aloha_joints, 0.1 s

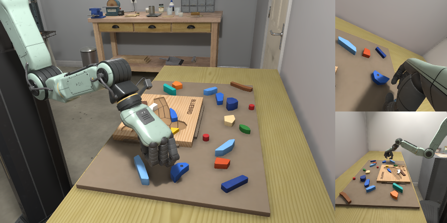R joints -4 13 99 -7 -74 11, 665 36 60, 2 0 -100, 99 -13 2, 15, tips 22 32 129, 23 80 131, 8 52 89, -13 48 80. Torso joints 730. Base. Camera 1048 -374 509, -57 68 -47, 78 63 -4
[-0.071, 0.221, 1.731, -0.124, -1.297, 0.194, 0.13, 0.022, 0.032, 0.129, 0.023, 0.080, 0.131, 0.008, 0.052, 0.089, -0.013, 0.048, 0.080, 0.730, 0.000, 0.000, 0.000]

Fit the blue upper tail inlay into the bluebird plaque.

[-0.072, 0.220, 1.733, -0.126, -1.297, 0.194, 0.13, 0.022, 0.031, 0.129, 0.023, 0.080, 0.131, 0.007, 0.053, 0.089, -0.013, 0.048, 0.079, 0.730, 0.015, -0.001, -0.079]
